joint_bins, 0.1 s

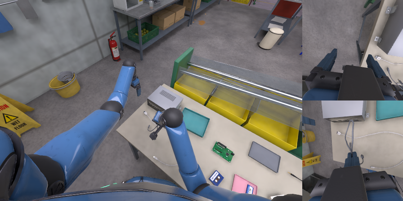R joints -34 4 129 -1 -109 53, 426 11 980, 35 21 -91, -28 -91 -32, 3. L joints 0 47 49 0 -96 -31, 691 218 905, 0 0 -100, -51 -86 0, 94. Torso joints 688. Base. Camera 104 10 1606, 59 8 -80, 14 -99 0

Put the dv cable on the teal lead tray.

139 130 135 129 128 97 0 128 128 128 128 128 128 255 128 128 128 128
